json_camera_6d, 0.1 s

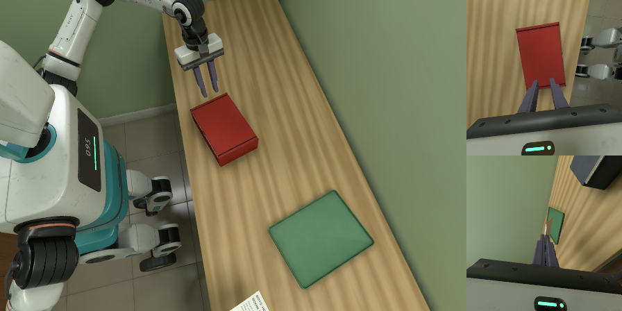R -4 395 549, 79 -43 44, -19 50 84, 0. L -78 -216 815, 12 55 83, -87 46 -18, 30. Base. Camera 1685, -3 -42 -91
{"right": {"position": [-0.004, 0.395, 0.549], "rotation": [0.584, 0.749, -0.312, -0.194, 0.502, 0.843], "gripper": 0.000}, "left": {"position": [-0.078, -0.216, 0.815], "rotation": [0.476, 0.701, -0.531, -0.871, 0.458, -0.176], "gripper": 0.030}, "base": [0.000, 0.000, 0.000]}

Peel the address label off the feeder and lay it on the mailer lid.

{"right": {"position": [-0.007, 0.341, 0.576], "rotation": [0.716, 0.645, -0.268, -0.172, 0.536, 0.827], "gripper": 0.000}, "left": {"position": [-0.078, -0.216, 0.815], "rotation": [0.476, 0.701, -0.531, -0.871, 0.458, -0.176], "gripper": 0.030}, "base": [0.000, 0.000, 0.000]}
